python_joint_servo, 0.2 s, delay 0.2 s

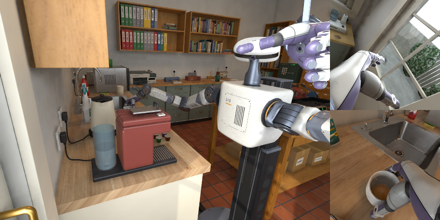R joints -4 63 33 83 -134 69 -127, 479 -719 44, 38 16 -91, 40 -92 0, 96, tips 16 -12 123, 21 103 125, 4 104 126, -13 105 122, -28 103 103. L joints 122 71 -71 117 47 -98 138, 519 411 486, 96 -12 -25, -11 -99 4, 96, tips 15 12 123, 21 -106 124, 4 -106 125, -13 -107 122, -28 -104 102. Torso joints 665. Base. Camera 770 593 478, -40 -86 -31, -91 41 3
right.servo_j([-0.064, 1.093, 0.568, 1.454, -2.345, 1.212, -2.220])
right.gripper.move(0.096)
right.move_thumb(0.016, -0.012, 0.123)
right.move_index(0.021, 0.103, 0.125)
right.move_middle(0.004, 0.104, 0.126)
right.move_ring(-0.013, 0.105, 0.122)
right.move_little(-0.028, 0.103, 0.103)
left.servo_j([2.121, 1.241, -1.242, 2.038, 0.820, -1.714, 2.407])
left.gripper.move(0.096)
left.move_thumb(0.015, 0.012, 0.123)
left.move_index(0.021, -0.106, 0.124)
left.move_middle(0.004, -0.106, 0.125)
left.move_ring(-0.013, -0.107, 0.122)
left.move_little(-0.028, -0.104, 0.102)
torso.move(0.665)
base.move(0.000, 0.000, 0.000)

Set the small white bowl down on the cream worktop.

right.servo_j([-0.068, 1.087, 0.564, 1.457, -2.351, 1.205, -2.216])
right.move_thumb(0.015, -0.013, 0.123)
right.move_index(0.021, 0.107, 0.124)
right.move_middle(0.004, 0.106, 0.126)
right.move_ring(-0.012, 0.107, 0.122)
right.move_little(-0.028, 0.105, 0.102)
